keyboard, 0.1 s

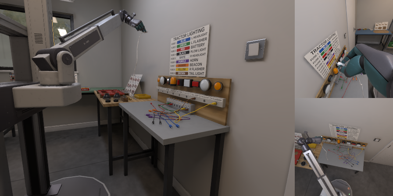R -30 -346 1304, 64 71 30, 42 -1 -91, 0, tips 18 39 122, 16 61 122, 7 33 70, -8 29 64, -17 31 57. Base. Camera 1074, 0 17 99, 100 -2 0

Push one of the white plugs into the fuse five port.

-
